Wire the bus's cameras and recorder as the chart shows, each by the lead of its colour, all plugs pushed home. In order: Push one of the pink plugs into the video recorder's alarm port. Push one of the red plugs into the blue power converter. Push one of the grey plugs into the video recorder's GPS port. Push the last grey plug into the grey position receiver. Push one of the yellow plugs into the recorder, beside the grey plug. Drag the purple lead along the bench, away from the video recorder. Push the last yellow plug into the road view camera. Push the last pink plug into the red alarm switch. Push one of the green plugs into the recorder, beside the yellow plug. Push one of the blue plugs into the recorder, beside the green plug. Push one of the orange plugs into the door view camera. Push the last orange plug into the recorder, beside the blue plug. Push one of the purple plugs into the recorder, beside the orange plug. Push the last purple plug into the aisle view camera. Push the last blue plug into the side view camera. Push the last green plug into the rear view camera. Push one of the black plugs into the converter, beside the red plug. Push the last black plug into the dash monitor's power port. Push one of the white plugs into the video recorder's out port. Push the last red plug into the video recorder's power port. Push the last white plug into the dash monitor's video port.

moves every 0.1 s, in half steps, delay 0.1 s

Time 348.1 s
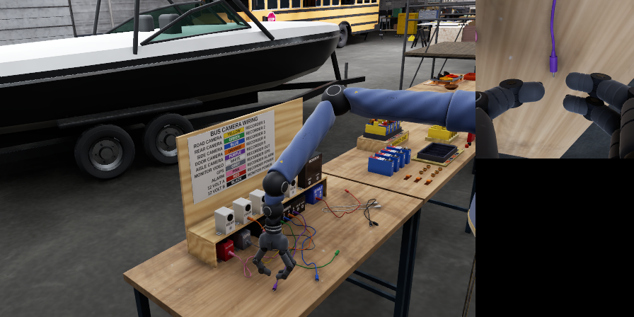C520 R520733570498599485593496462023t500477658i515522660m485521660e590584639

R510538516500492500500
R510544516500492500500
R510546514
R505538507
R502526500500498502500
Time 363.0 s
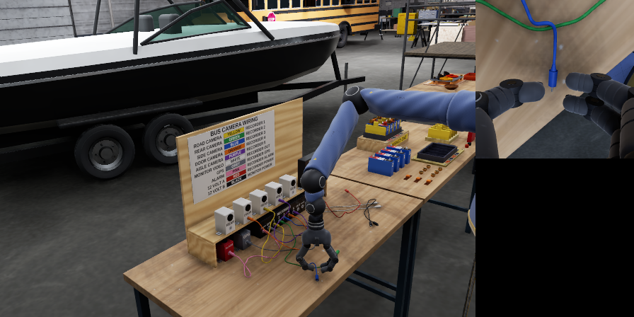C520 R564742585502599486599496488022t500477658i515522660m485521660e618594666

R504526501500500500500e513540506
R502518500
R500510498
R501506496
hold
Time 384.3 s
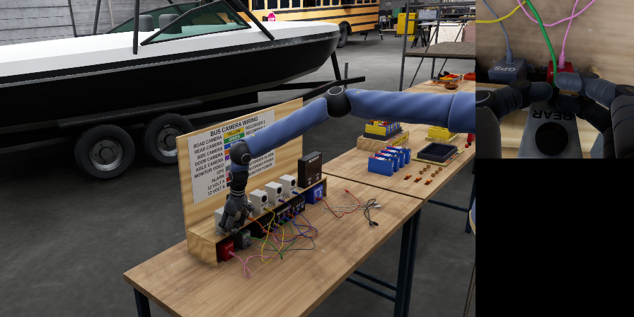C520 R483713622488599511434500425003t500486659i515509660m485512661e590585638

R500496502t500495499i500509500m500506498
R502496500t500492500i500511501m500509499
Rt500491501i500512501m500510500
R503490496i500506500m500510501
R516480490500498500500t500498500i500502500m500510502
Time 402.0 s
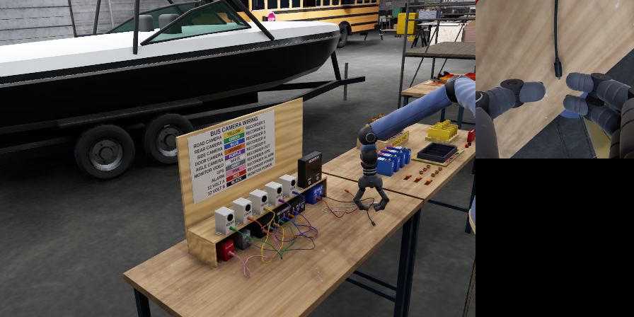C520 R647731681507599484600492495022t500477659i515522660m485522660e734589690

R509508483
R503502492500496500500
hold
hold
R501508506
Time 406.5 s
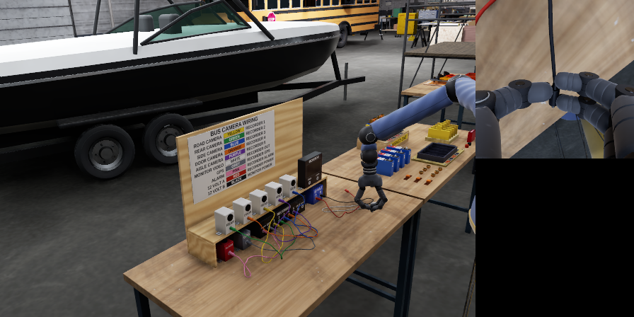C520 R645729692503599483598494479003t500486659i515509659m485513661e735588690

R461454557500572502500
R464460553500574502500
R462464551502574502500
R463468547502574502500
R463470545502574502500
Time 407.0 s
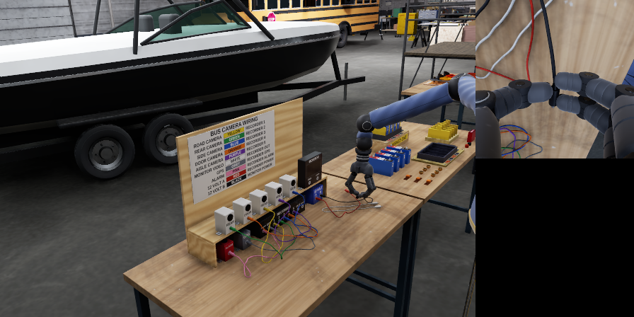C520 R634719706491598485565495424003t500486659i515509659m485513661e737587689

R463472543502574502500
R460474540504574503500
R460476540504576503500
R458478540504574503500
R456480540504574503500
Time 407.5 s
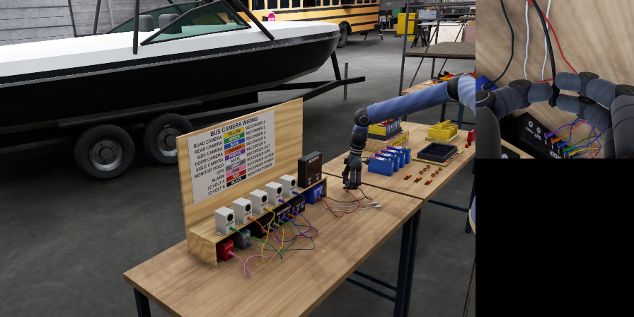C520 R623714718482598497503497400003t500486659i515509659m485513661e735587690

R452482539504574501500
R445486540504574501500
R441488542502572500500
R439496541502562500500
R439500543504552499500
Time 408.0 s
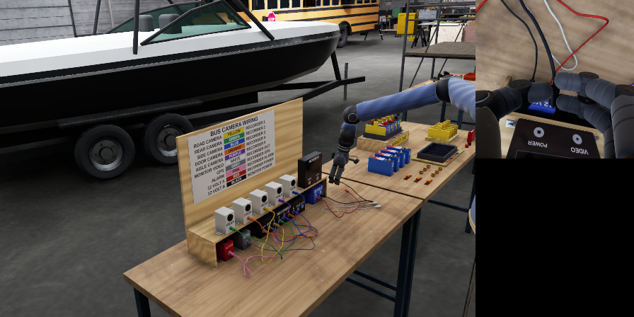C520 R609711730484598509443499418003t500486659i515509659m485513661e721589692

R455504534502532498500
R470504522502514500500
R489502508502504500500e471486504
Re477482503
R500494498
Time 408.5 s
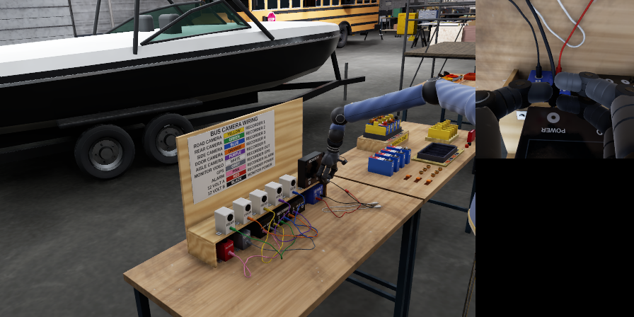C520 R601713736486598513431500427003t500486659i515509659m485513661e710589693

hold
hold
R494494501
R489492506
R487492508
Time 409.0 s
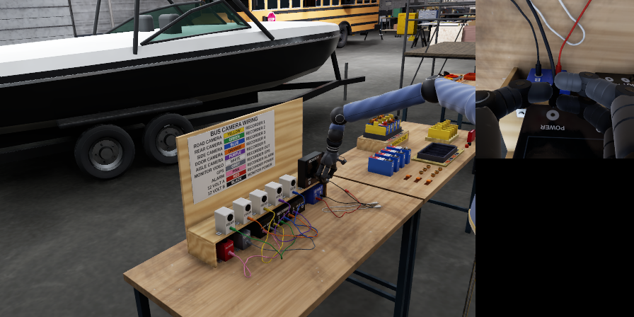C520 R600713737486598513432500427003t500486659i515509659m485513661e709589693

R491496509
R491498507
R491500505
R491500505
R491496505
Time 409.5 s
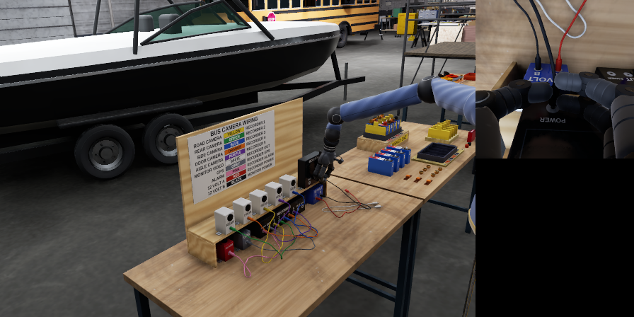C520 R598713739487598513432500427003t500486659i515509659m485513661e705589693

R493496505
R493496505
hold
hold
R493496505
R491496507
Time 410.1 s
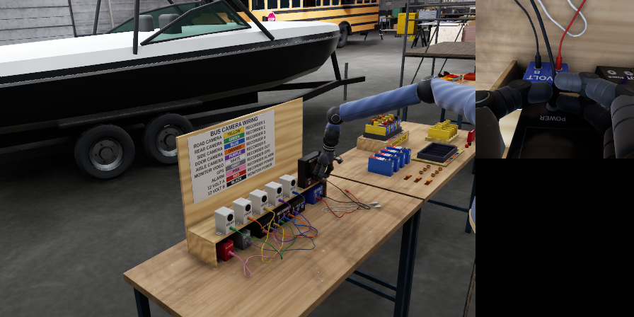C520 R597713740487598513432500427003t500486659i515509659m485513661e705589693

R489494508
R486494512
R486496510
R486496510
R486496512
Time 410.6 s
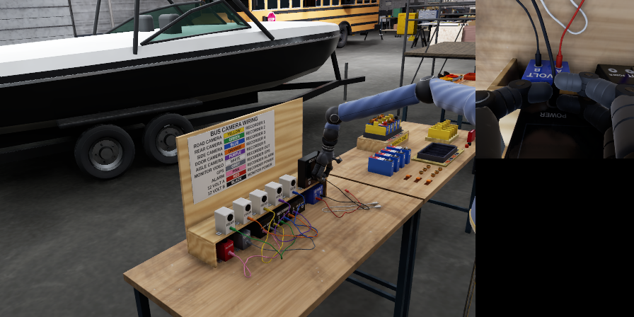C520 R596713741487598513432500427003t500486659i515509659m485513661e703589694

R484496512
hold
hold
R491496507t500513492i500492496m500487493
R496496501t500504497i500500499m500495496
R498496500t500494500i500509501m500505498
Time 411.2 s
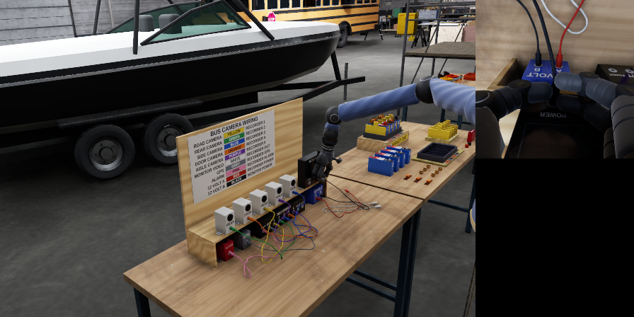C520 R596713741487598513432500427003t500486659i515509659m485513661e703589694

R498496498t500491502i500512502m500508499
R499494496t500490502i500513502m500509500
R501490492t500495500i500506501m500510502
R513480484500502500500t500499499m500510502
R530472474500508500500m500508502
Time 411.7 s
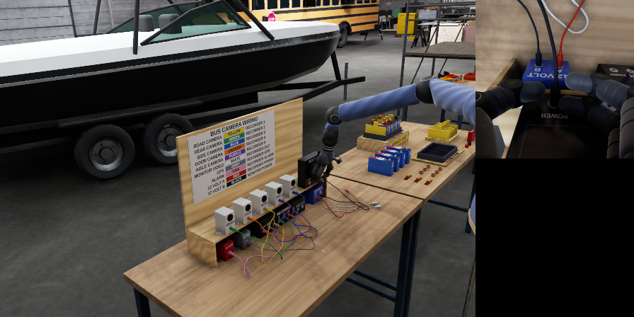C520 R596713741486598513432500427023t500476659i515522660m485521659e705589694

R558470466500522500500m500501501
R578476463500538502500m500498500
R590490467498554502500m500497500
R589502473498564502500
R580512476498568500500
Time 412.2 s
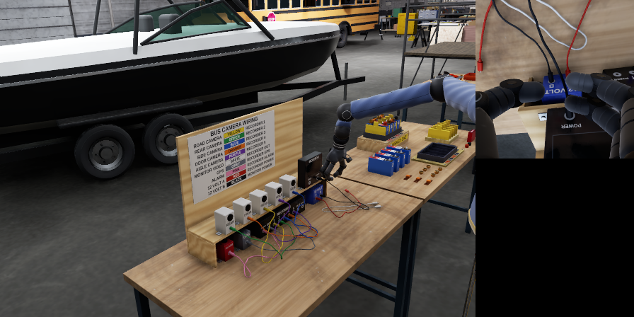C520 R613708733489598517412499452023t500477659i515522660m485523660e724588692

R576516481498570500500m500499500
R571518482498572502500
R573518485498574502500
R569518486498572502500
R569522488500572502500
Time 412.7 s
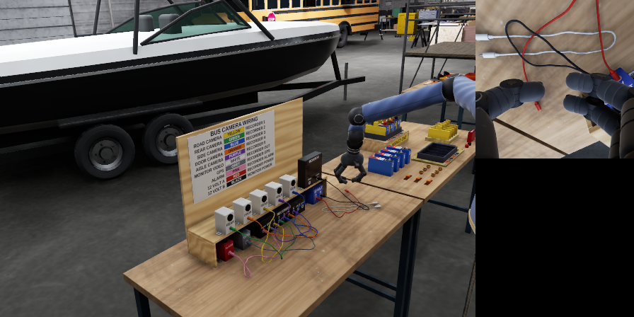C520 R633713729500598519401497514023t500477659i515522660m485522660e732588690

R567524488500572502500
R567526488500574502500
R566526490500574502500
R568528490500572500500e513508496
R570530490502572500500e515508494
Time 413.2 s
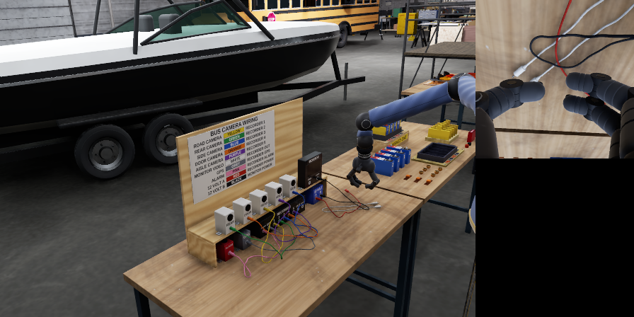C520 R651721727509598516431495572023t500477659i515522660m485522660e738587689

R568532490502570500500e515504494
R566532490502564502500e513498494
R562536491502554500500e509502495
R546530493500538500500
R527522496500522500500
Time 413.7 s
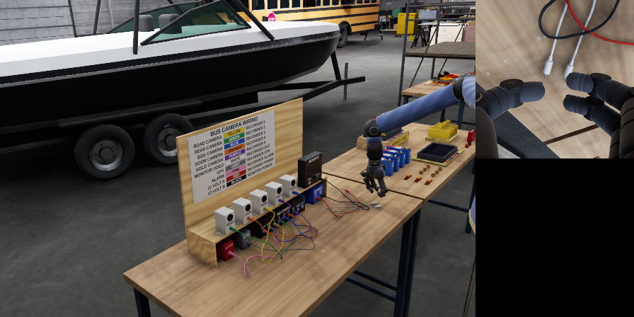C520 R668730725516598510480493598023t500477659i515522660m485522660e742588688

R513510496500510500500
R505502497
hold
hold
R492508497502502502500
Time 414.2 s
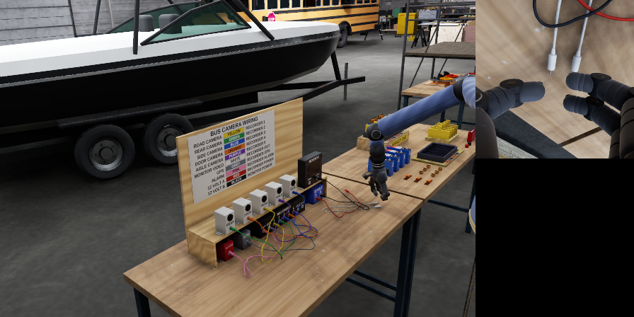C520 R670733724517598509486493599023t500477659i515522660m485522660e742588688

R484524496504506503500
R479538495504506503500
R481544495503506505500
R484542496503506505500
R492534497
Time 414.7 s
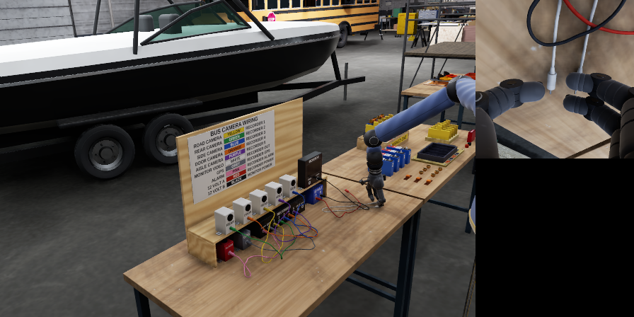C520 R665743724515598511492491599023t500477659i515522660m485522660e735590690

R499526496
R501518496
R500510498
R500504498
hold
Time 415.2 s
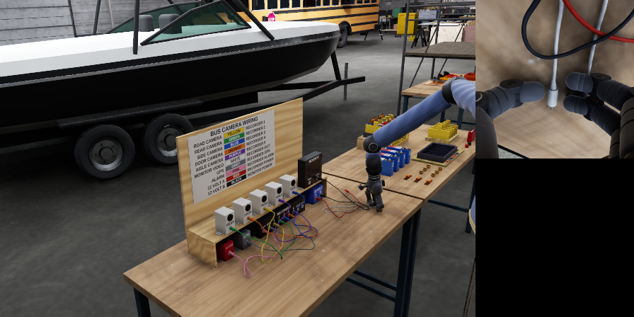C520 R664748724514598511492490599022t500477659i515522660m485521660e731591690

R502500498
Ri500499500
hold
Rt500504500i500495500m500496500
R502496498i500495500m500495500
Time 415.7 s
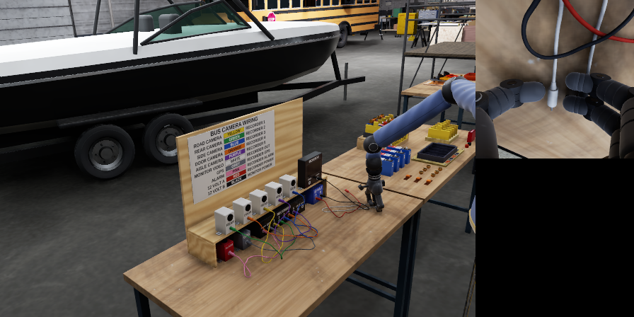C520 R664748724514598511492490599020t500478658i515521660m485520660e731591690

R502494498t500504500i500495500m500495500
Rt500503500i500495500m500495500
Rt500503500i500496500
R501498496t500503500
Rt500500499i500499499
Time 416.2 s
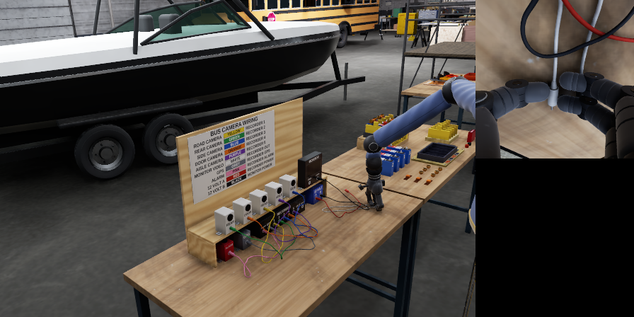C520 R665748724514598511492490599007t500484658i515514660m485513660e732591690

Rt500503498i500496498m500496498
Rt500502499i500497499m500497499
hold
Rt500503499i500498499m500497499
Ri500497499m500496499
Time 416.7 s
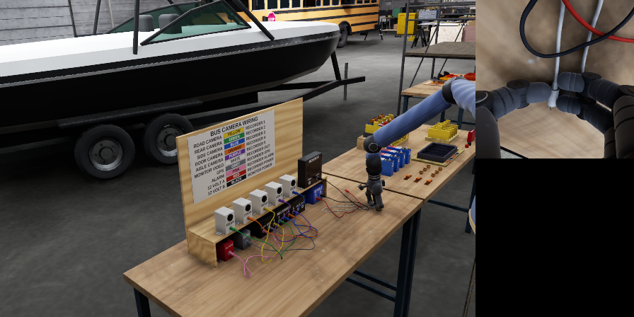C520 R665748724514598511492490599005t500484658i515511659m485512660e731591690

Rt500504498
hold
Rt500503499
Rt500506497i500496498m500494497
hold
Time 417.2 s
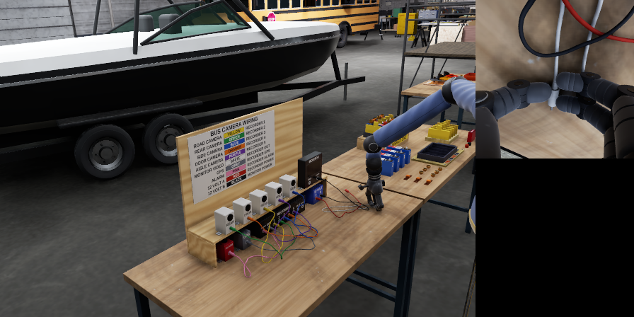C520 R665748724514598511492490599004t500485658i515510659m485512660e731591690

R502494498t500507497i500495498m500493497
R502488498
R502476498t500508496i500495498m500492496
R503460496t500509495i500494497m500491495
R503450496
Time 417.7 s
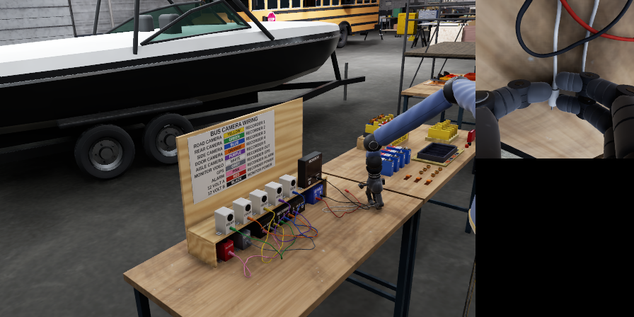C520 R665744724514598511492490599004t500485658i515510659m485513661e734590690

R501450496
R500462498t500510494i500493496m500489495
R502480498
R500492498
Rt500512493i500492496m500488494
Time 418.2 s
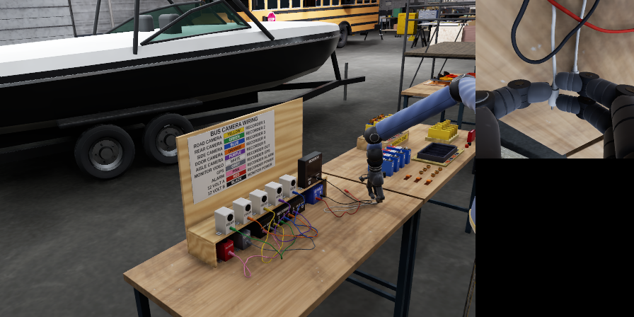C520 R665737724514598511492490599003t500485658i515509659m485512661e738589689

hold
Rt500513492i500491495m500487493
hold
R498492488502498500500
R492486473502492500500t500515491i500490494m500486492
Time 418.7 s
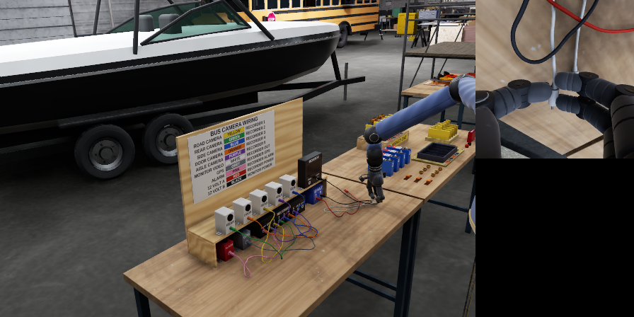C520 R664736724514598511492490599003t500485659i515509659m485512661e738588689

R481480449502482500500
R468480427502468500500
R456482413502456500500
R449486409504448499500
R442490414504442501500
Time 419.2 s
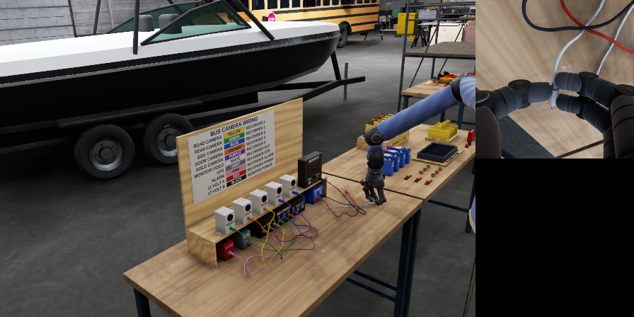C520 R655732706510598518462487592003t500485659i515509659m485512661e738588689

R437492422504436501500
R437492432504434503500
R434494440504432503500
R431494449503430505500
R425496459501430504500
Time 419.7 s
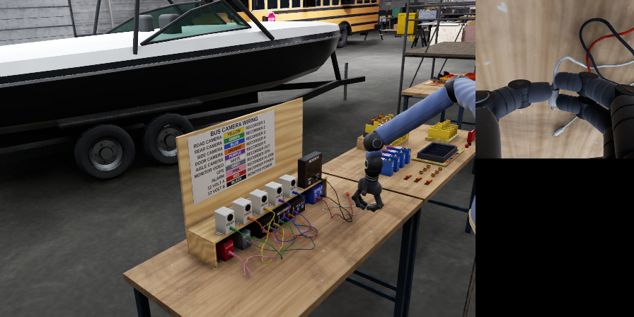C520 R638731689496597523417484554003t500485659i515509659m485512661e732590690

R424496470501430504500
R420498478501430504500
R419500490501430506500
R415502499501432506500
R412504509501432508500e463502507
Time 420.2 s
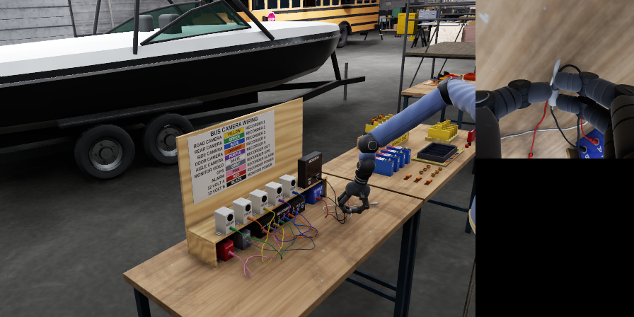C520 R616732685480597517402480495003t500485659i515509659m485512661e725592692

R409506517499434508500e448504506
R407508527499438506500e442504508
R404512534499442506500e430514506
R407512541499450506500e422510505
R408514547499454504500
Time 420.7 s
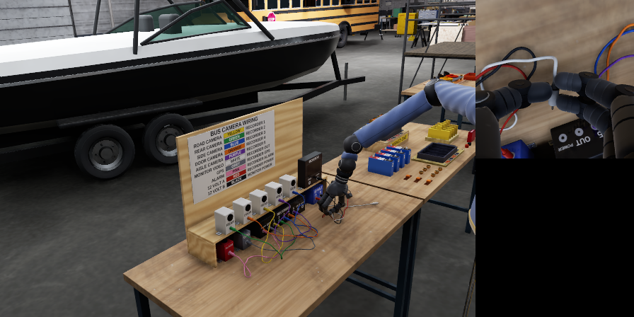C520 R591736692470596502419476446003t500485659i515509659m485512661e708593693

R416516548499462504500
R424518547499472504500
R441514540500484502500
R461510529502492502500
R480504515
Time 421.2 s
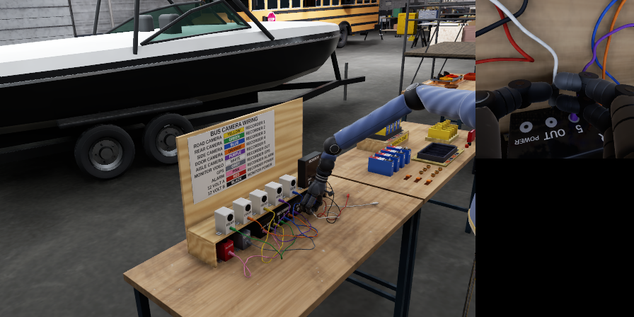C520 R573741704469595493434474429003t500485659i515509659m485512661e690596693

R493498505502500500500
hold
R502496498
hold
R498496502
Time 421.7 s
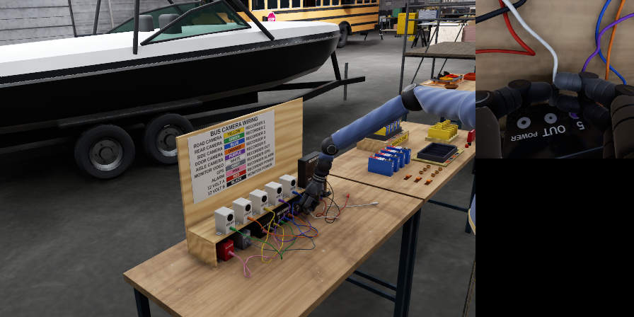C520 R572741704469595494435474429003t500485659i515509659m485512661e688597692

R493492507
R488492510
R488494510e478500497
R489498506e476500496
R491500507
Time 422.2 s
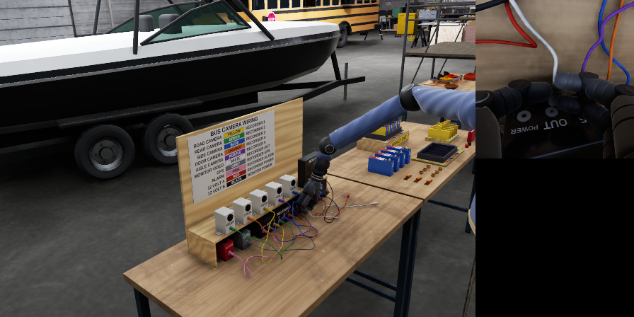C520 R569741707469595494435474429003t500485659i515509659m485512661e685596692

R493500507
R493498507
R493496505
hold
hold
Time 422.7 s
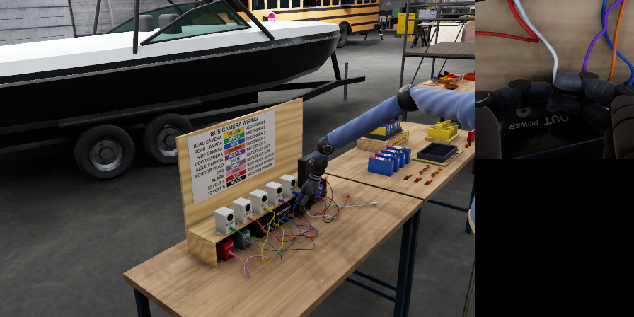C520 R568741709469595494434474429003t500485659i515509660m485513661e683597692

hold
R495496503
R493494505
R489494508
R486494510
R484494512
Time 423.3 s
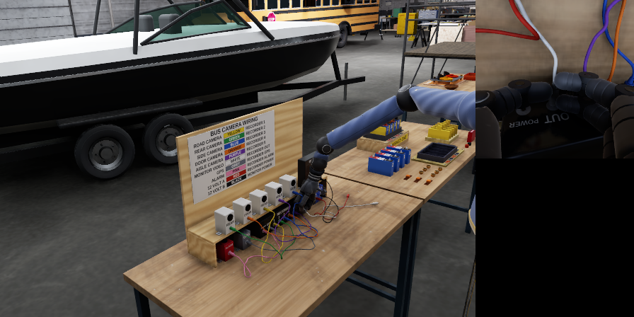C520 R567741710470595494434475429003t500485659i515509659m485513661e682597692

R486494510
R486494512
R484496514
hold
hold
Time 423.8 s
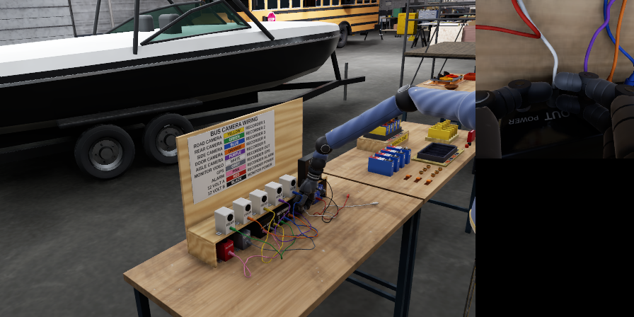C520 R566741710470595494435475429003t500485659i515509659m485513661e681598691

R489494508
R493494503t500510493i500495496m500491494
R496494501t500499498i500505499m500501497
R498494500t500492501i500512501m500508499
R498492498t500491502i500513502m500509500
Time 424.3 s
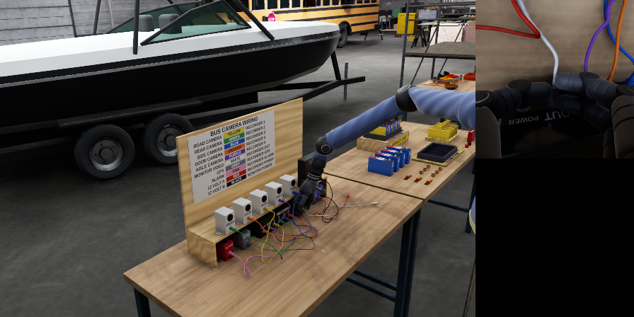C520 R566741710469595494435475429005t500485658i515511658m485513660e682597692

R501490494t500492501m500510501
R512480488t500497499i500504500m500510501
R530468478500502500500t500500499i500501500m500509501
R561460473500506500500m500502501
R583454472500510500500m500498500
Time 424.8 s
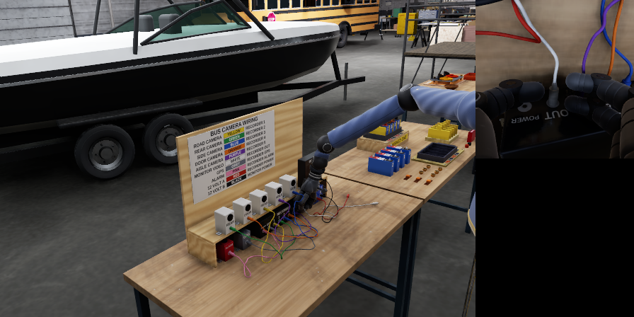C520 R570738708469595495434475429024t500477658i515522660m485525660e691595693

R599452474500514498500m500497500e598476505
R602454479501518496500m500497499
R601458485501522496500m500498500
R604462493501526494500m500499500
R605464502501530494500
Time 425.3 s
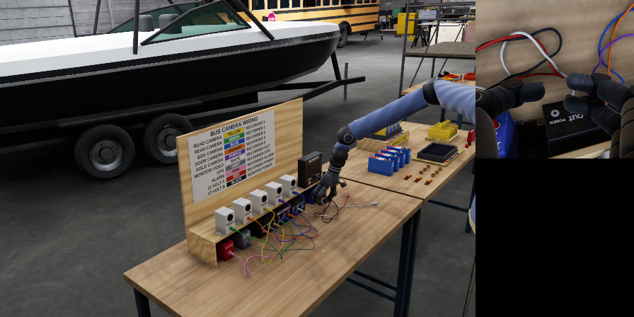C520 R596727703471596501423477441022t500477658i515522660m485522660e719590692

R603466511501536494500
R604472524501540492500
R598478537501544492500
R591486554499546492500
R581492567499548490500
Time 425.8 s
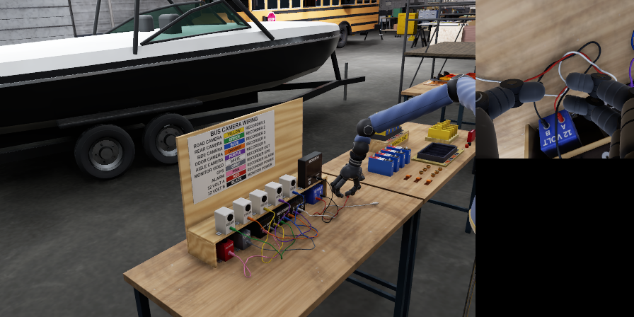C520 R622720710478597511406482471022t500477658i515522660m485521660e740588688

R565500578499548490500
R553508589499546490500
R538514595499542492500
R528520599499538494500
R517524602501536494500
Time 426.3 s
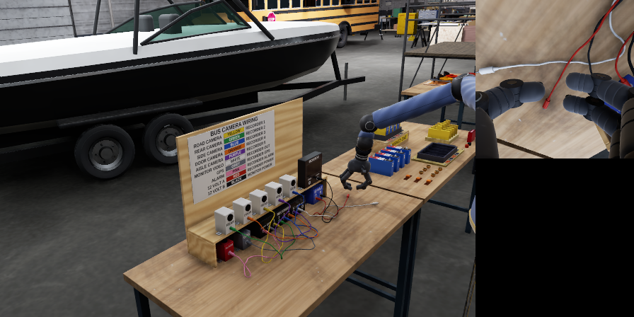C520 R637723733491598516401489511022t500477658i515522660m485521660e736588689

R509528600501530494500
R501530591501524496500
R496530580500518498500e419514514
R495524558500512498500e428510511
R495514534502506498500
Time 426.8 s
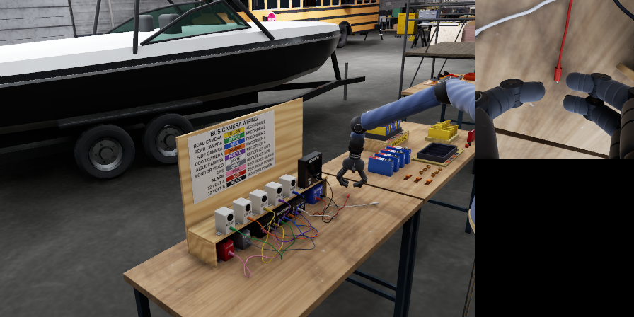C520 R638731757498599515406493533022t500477658i515522660m485521660e719591692

R498506514
hold
hold
hold
hold
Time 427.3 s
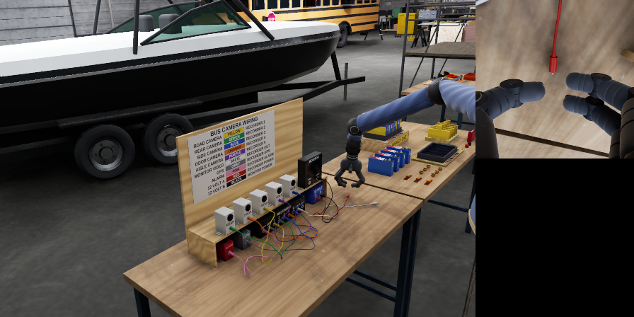C520 R638733760499599516406493535022t500477658i515522660m485521660e717591693

hold
R498510490
R494524483
R493536479
R493542481
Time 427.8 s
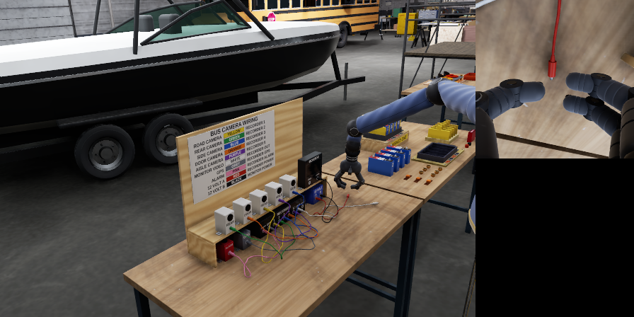C520 R637737759499599516406493535022t500477658i515522660m485521660e714592693

R496542485
R499536490
R501526494
R503516496
R502508498
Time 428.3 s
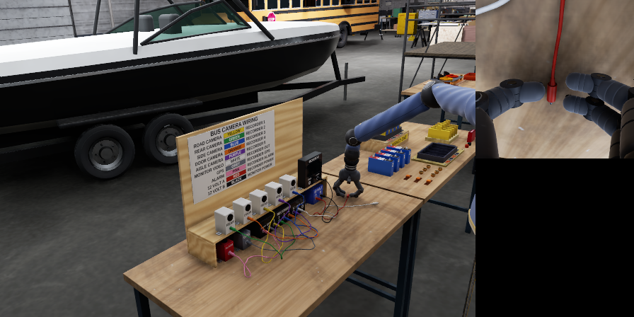C520 R636747756499599516406493535022t500477658i515522660m485521660e710595693

R503504496
R501500496
Ri500499500
hold
Ri500500501
Rt500503501i500496501m500496500
R500496498t500504500m500495500
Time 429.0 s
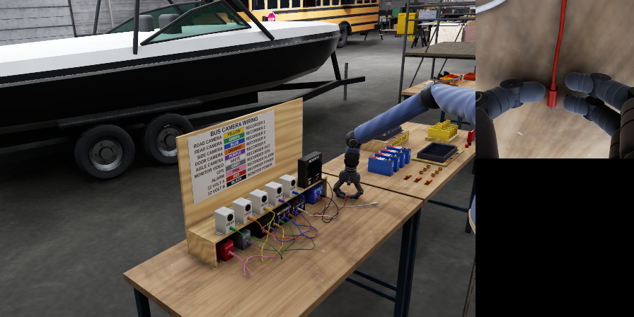C520 R636748756499599516406493535022t500477658i515521660m485521660e709595693

R502494498t500504500i500495500m500495500
Rt500504500i500495500m500495500
Ri500495500m500496500
Rt500503500
Rt500501499i500498499m500498499
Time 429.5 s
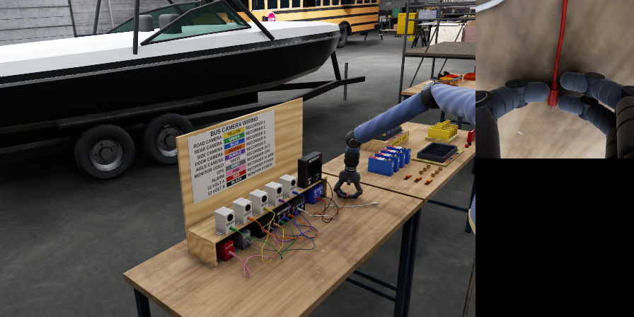C520 R636748756499599516406493535008t500483659i515514660m485514660e710595693

R501498496t500507496i500494497m500494497
hold
Rt500505497i500496498m500495498
R502496498t500504498i500497499
hold
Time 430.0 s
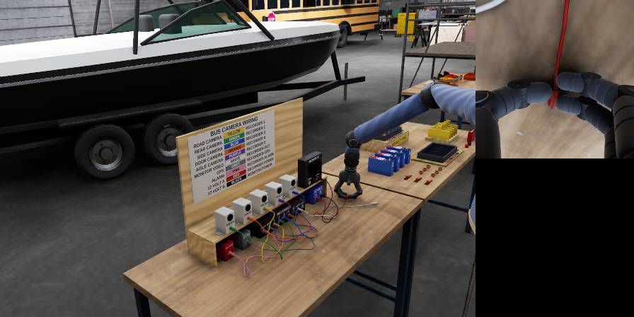C520 R636748756499599516406493535004t500485658i515511659m485513660e710595693

Rt500503499m500496499
Rt500504498m500495498
Rt500508496i500494497m500492497
hold
R503490496t500509495i500493497m500491496
R501482496t500510495
